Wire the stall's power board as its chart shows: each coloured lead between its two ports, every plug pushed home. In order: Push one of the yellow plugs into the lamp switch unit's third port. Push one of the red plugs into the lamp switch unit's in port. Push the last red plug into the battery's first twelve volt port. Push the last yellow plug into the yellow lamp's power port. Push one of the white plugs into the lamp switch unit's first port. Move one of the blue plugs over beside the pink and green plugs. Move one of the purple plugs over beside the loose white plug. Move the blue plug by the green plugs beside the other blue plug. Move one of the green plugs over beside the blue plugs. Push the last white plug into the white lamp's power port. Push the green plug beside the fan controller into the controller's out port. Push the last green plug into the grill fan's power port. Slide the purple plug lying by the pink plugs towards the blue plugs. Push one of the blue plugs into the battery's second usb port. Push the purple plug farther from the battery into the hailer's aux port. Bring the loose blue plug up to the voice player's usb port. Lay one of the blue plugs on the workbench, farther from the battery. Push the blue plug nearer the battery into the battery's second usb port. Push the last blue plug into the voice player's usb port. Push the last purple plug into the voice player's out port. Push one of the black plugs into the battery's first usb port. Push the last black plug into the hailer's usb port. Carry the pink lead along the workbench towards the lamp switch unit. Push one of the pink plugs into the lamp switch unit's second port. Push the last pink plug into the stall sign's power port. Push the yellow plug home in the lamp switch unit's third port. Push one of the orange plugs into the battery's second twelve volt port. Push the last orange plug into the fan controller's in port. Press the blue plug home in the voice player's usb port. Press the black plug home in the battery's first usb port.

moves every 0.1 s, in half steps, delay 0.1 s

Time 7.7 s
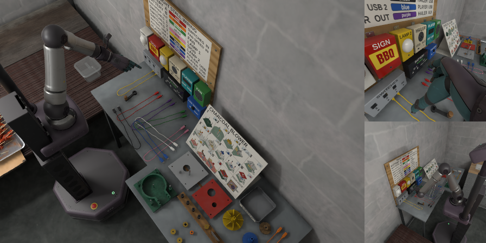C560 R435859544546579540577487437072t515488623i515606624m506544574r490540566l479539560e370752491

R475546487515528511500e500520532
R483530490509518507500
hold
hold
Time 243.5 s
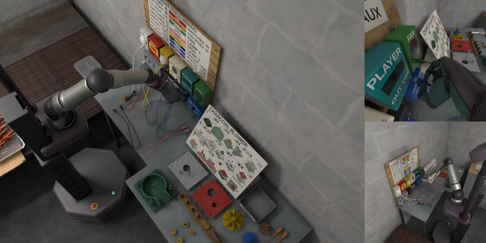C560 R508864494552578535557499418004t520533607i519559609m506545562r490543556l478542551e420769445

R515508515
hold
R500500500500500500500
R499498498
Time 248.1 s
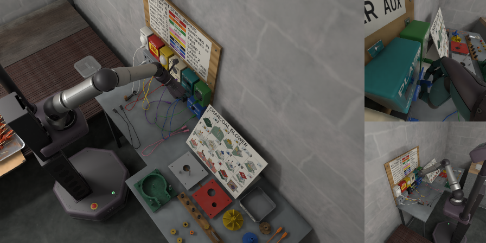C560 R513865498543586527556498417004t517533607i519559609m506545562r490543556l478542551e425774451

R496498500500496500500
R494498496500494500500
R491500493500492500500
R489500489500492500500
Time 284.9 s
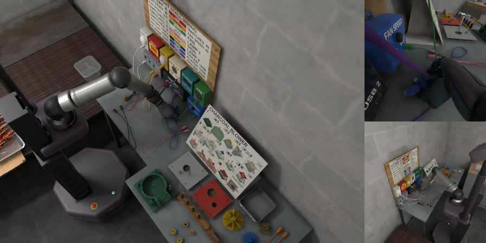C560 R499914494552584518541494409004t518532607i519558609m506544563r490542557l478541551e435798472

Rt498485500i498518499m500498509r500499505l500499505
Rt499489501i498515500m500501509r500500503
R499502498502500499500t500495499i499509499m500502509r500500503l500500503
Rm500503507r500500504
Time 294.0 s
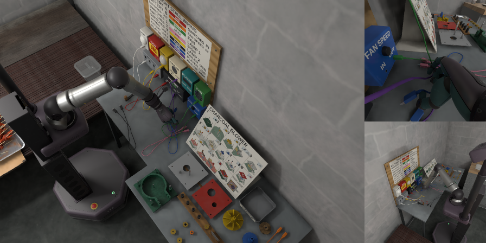C560 R498908484552583519541495409027t516518607i516576608m506543574r490540566l479539560e433790466

hold
hold
hold
R503502492
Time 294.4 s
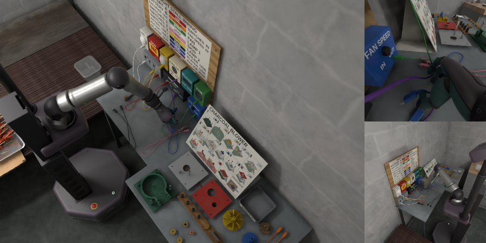C560 R498908484552583519541495409027t516518607i516576608m506543574r490540566l479539560e433791466

R507506486m501501500
R511508480
R513508479
R509506485
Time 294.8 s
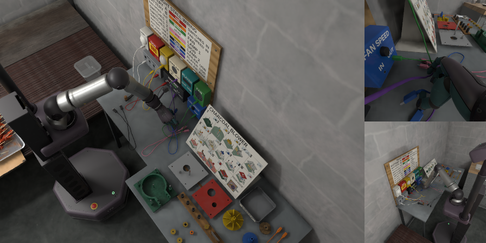C560 R499909483552583519541495409027t516518607i516576608m506544574r490540566l479539560e434791466

hold
Rm500499500
hold
hold
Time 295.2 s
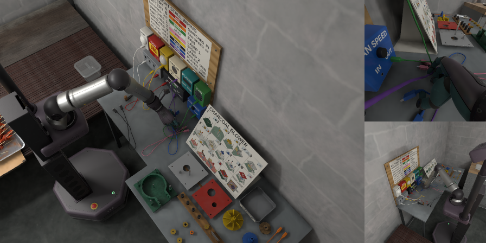C560 R500910481552583519541495409027t516518607i516576608m506544574r490540566l479539560e434792465

Rt496500504
Rt494498505
Rt494497505
Rt495495504
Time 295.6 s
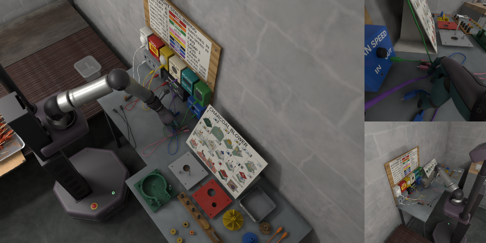C560 R500910481552583519541495409027t512517610i516576608m506543574r490540566l479539560e434792465

Rt496494504
Rt496494503
Rt496493503
Rt497493503
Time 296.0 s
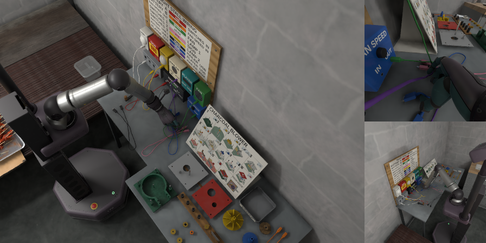C560 R500910481552583519541495409034t507510615i516576608m506543574r490540566l479539560e434792465

Rt498494503
Rt498495502
Rt498494502
hold
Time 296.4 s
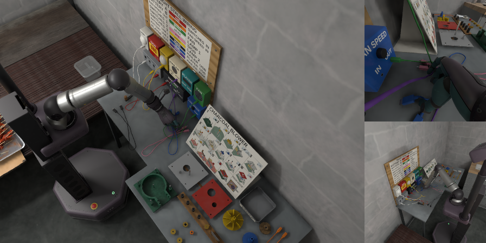C560 R500910481552583519541495409042t504503619i516576608m506543574r490540566l479539560e434792465

Rt498496502
hold
Rt497497501
Rt496495500
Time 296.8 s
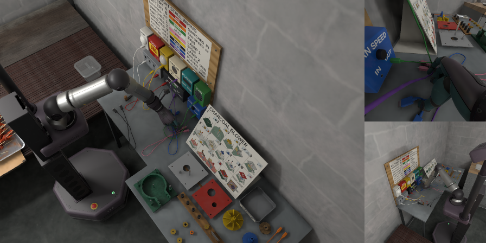C560 R501909481552583519541495409044t504501622i516576608m506543574r490540566l479539560e434791465

Rt495493499
Rt494490498
Rt492487496
Rt490485493
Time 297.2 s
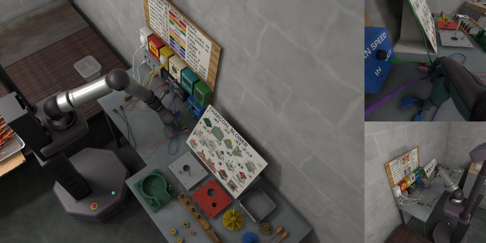C560 R501909481552583519541496409048t503497623i516576608m506543574r490540566l479539560e434791464

Rt487484490
Rt490486490
Rt494491493
Rt497496497
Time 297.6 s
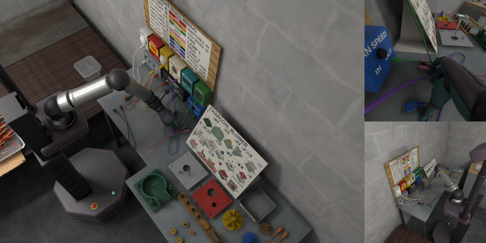C560 R501910481552583519541496409065t492480615i516576608m506543574r490540566l479539560e434792465

Rt501506503
hold
hold
hold
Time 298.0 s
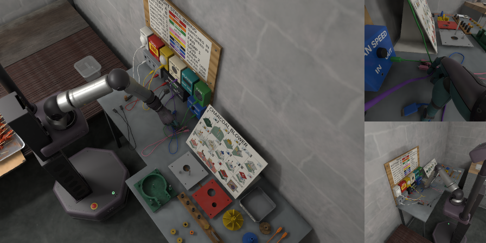C560 R500910481552583519541495409066t492479614i516576608m506543574r490540566l479539560e434792465

R498486496
R498472494
R492462490
R486462488
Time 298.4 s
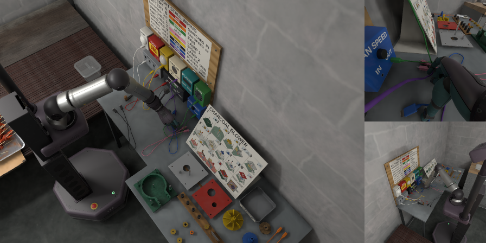C560 R500908481552583519541495409064t492481615i516576608m506543574r490540566l479539560e433790465

R487472490
hold
hold
R497498499
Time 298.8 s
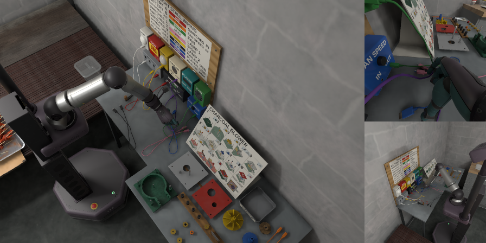C560 R499904479552583519541495409063t492481615i516576608m506543574r490540566l479539560e431786463

hold
hold
hold
R485496491500492500500t521518509i500495500
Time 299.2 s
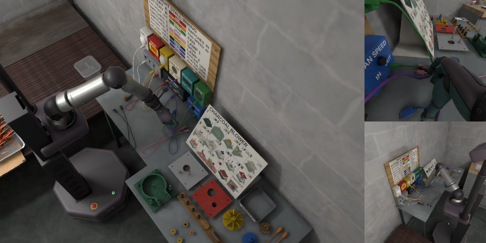C560 R499904479552583519541495409063t492481615i516576608m506543574r490540566l479539560e431786463

R473492483500484500500t523523507i501495500
R461488473500474500500t518521502i501495500
R455486471500468500500t507514493i501495500
R458490476500464500500t503515484
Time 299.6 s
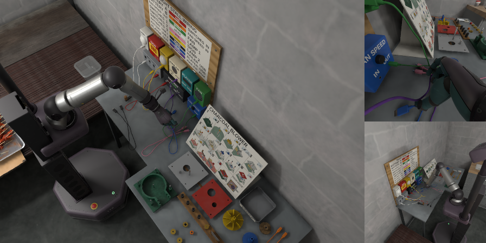C560 R496903478551583522547495412039t513503622i517571608m506543574r490540566l479539560e430783461

R463492485500462500500t501512487i500497500
R472496494500460500500t501509492
R480498504500458500500t501507498
R484500509500458500500t500504499e500498448
